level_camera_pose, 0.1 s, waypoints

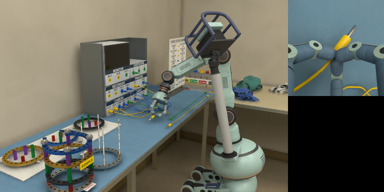R 61 561 1508, -35 82 -46, -94 -29 20, 3, tips 0 -10 131, 6 4 129, -9 6 131. Base. Camera 606, 0 28 96, 100 0 0
R515640627465582454406471520003t500500500i500500500m500500500 B500500500

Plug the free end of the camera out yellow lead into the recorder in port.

R509637629464585462409476533000t500503498i498498500m504496497 B500499500
